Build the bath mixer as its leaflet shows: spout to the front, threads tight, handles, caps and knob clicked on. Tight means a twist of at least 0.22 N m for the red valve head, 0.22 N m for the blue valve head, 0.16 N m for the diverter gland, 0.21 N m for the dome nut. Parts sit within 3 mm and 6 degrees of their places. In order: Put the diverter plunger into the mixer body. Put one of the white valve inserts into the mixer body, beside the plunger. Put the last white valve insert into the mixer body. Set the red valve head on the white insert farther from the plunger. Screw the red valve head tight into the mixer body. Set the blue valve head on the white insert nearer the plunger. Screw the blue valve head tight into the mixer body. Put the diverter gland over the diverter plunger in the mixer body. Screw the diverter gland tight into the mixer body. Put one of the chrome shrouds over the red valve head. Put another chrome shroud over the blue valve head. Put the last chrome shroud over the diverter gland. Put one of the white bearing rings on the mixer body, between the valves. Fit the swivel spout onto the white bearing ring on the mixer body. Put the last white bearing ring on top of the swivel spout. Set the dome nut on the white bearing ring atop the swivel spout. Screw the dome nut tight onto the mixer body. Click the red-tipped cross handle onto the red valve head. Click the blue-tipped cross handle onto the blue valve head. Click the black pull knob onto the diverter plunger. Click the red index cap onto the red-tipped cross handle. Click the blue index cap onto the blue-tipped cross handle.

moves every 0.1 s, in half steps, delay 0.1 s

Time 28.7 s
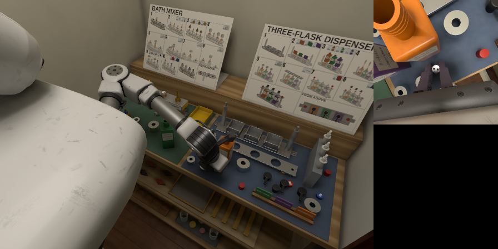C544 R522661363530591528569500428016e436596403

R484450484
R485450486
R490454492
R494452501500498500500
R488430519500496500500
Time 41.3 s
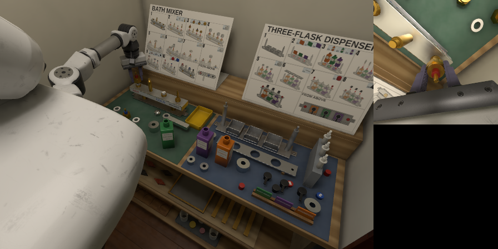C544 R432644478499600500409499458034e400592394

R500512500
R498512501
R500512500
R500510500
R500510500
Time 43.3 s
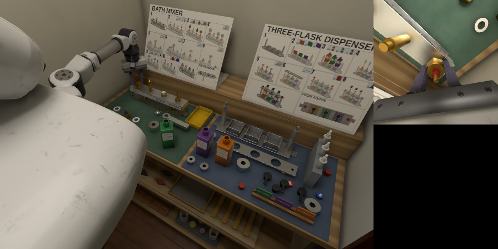C544 R431648478500600500409500458034e399595394

R502502499
R502498499
hold
hold
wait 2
R500502500
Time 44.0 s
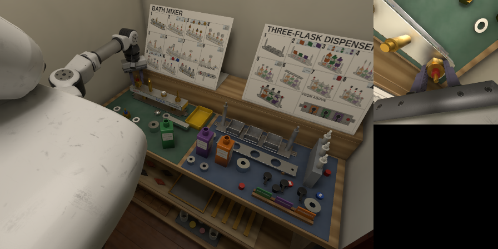C544 R432648478500600500409500458034e399595394

R500506500
R500508500
R500508500
hold
hold
R500504500502548499500
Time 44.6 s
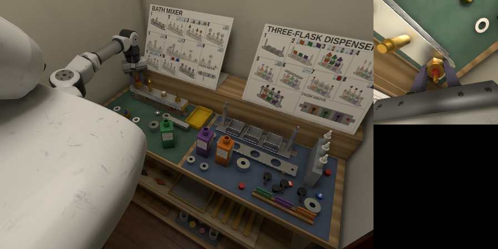C544 R432649478500600500409500458034e399595394

R499502498502594499500
R499502498500614500500
R499502498500616500500
R499502498500618500500
R498502497500616500500
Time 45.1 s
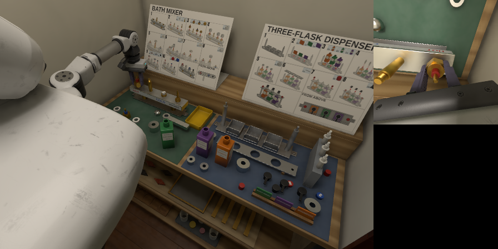C544 R432649478500600500408500540034e399597394

R496502498500616500500
R496502498500616500500
R496502498501616502500
R496502498501616502500
R495502499500616500500
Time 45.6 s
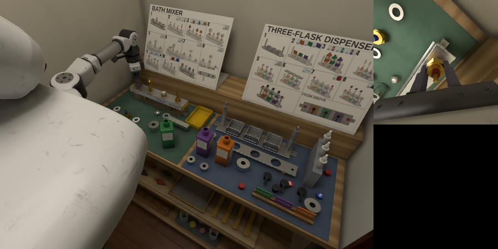C544 R432649478500600499479501598034e399598394

R495502499501616502500
R496502500503616501500
R494502501501616502500
R494502501501616502500
R495502503503616501500
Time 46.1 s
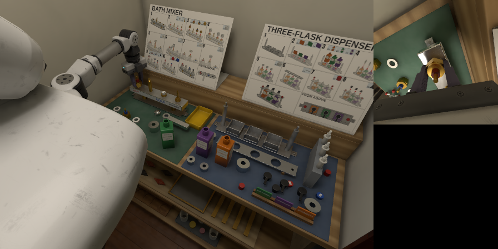C544 R432649478500600499582500558034e399599395

R495502503503616501500
R495502503503608501514
R495502503503570501500
hold
R495502503502504499500
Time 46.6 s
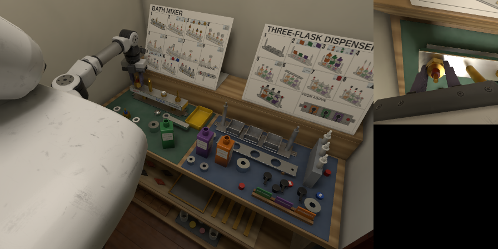C544 R431649478500600499598500478038e399600395

hold
hold
hold
hold
R502500499500452500500
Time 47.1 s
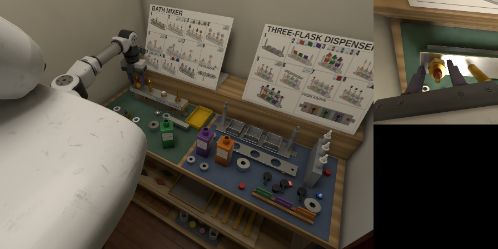C544 R431649478500600500598500478048e398600394

R503500498500404500500
R502500499500382500500
R500500500500380500500
R500500500499380498500
R502500499499382498500
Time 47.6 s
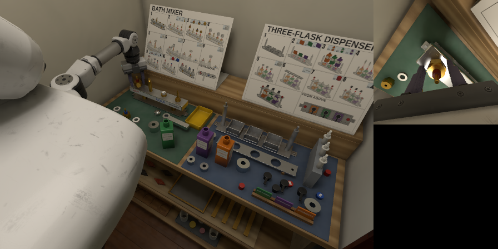C544 R431650478500600500585500552048e398599394

R500500500499380498500
R500500500500380500500
R500500500500380500500
R502500499500382500500
R500500500499382498500
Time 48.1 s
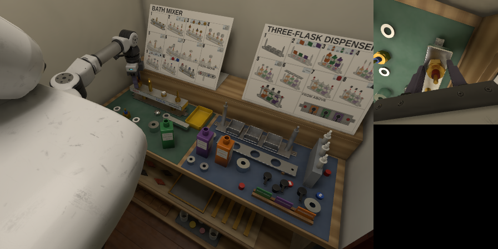C544 R431649478500600500482500598048e399597394

R500500500499380498500
R500500500500380500500
R500498500500380500500
R500498500502380499500
R498500501500380500500
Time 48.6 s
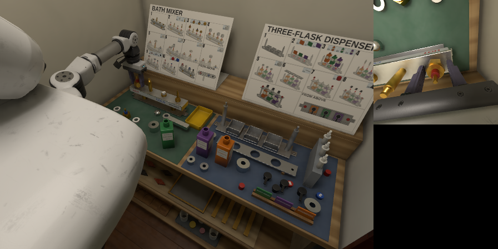C544 R432649478500600500404500530048e399596394

R499502498500382500500
R500500500499382498500
R500498500500380500500
R500500500500380500500e500498500
R500502500500380500500
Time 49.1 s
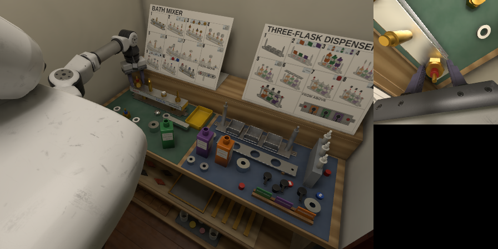C544 R431649478500600500430500429048e399594394

R500502500499380498500
R500498500500382500500
R500498500500390500475
R500500500500428500500
hold
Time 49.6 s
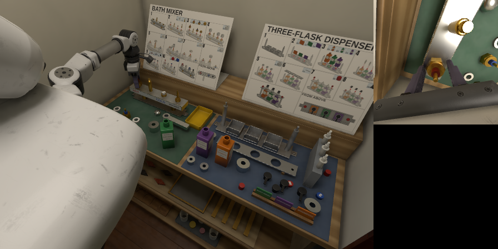C544 R431649478500600500525500403046e400592394

hold
hold
hold
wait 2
R501500502502548499500
R501500502500596500500
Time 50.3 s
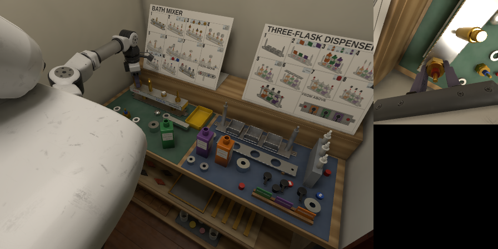C544 R431649478500600500518500402034e399592394

R500500500500618500500
R500500500502620499500
R500500500500620500500
R500500500500620500500
R499500498500620500500
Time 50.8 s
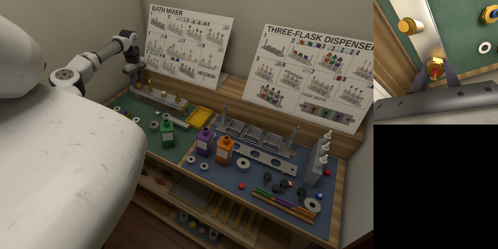C544 R431650478500600500421500438034e399595394

R499500498501620502500
R499500498501620502500
R498500497502620499500
R498500497502618499500
R496500498501618502500
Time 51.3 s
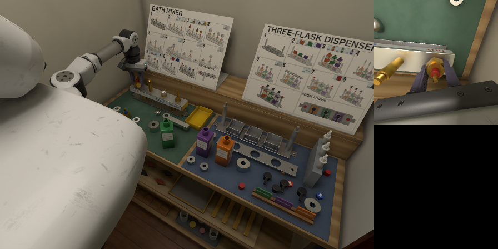C544 R432650478500600500405500532034e399596394

R496500498501620502500
R496500498501620502500
R495500499501618502500
R495500499503618501500
R495500499503620501500
